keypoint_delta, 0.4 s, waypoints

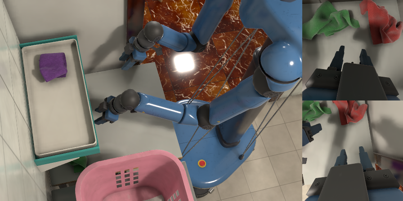R -18 1453 887, -49 86 -12, -24 0 97, 36. L -120 1559 689, -58 82 4, 7 0 100, 44. Base. Camera 2514, 6 90 44, 100 -6 0

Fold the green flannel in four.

R526569509529515509529514509 L412552507502495514489494515 B500500500
